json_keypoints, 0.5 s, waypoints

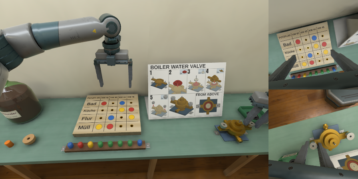R 522 -536 73, 0 0 -100, 31 95 0, 33. L 625 114 208, 0 0 -100, 0 -100 0, 128. Base. Camera 141 2 564, 78 4 -62, 4 -100 0
{"right": {"points": [522.3, -536.1, 192.9, 514.0, -560.6, 72.8, 530.5, -510.5, 73.0]}, "left": {"points": [624.8, 113.6, 328.1, 624.6, 39.9, 207.9, 624.5, 187.9, 208.3]}, "base": [0.0, 0.0, 0.000]}

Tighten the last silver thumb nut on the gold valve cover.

{"right": {"points": [522.8, -535.0, 193.0, 513.4, -551.6, 73.1, 531.8, -518.6, 73.0]}, "left": {"points": [624.7, 113.8, 328.4, 624.7, 39.9, 208.3, 624.5, 187.9, 208.5]}, "base": [0.1, 0.0, 0.000]}
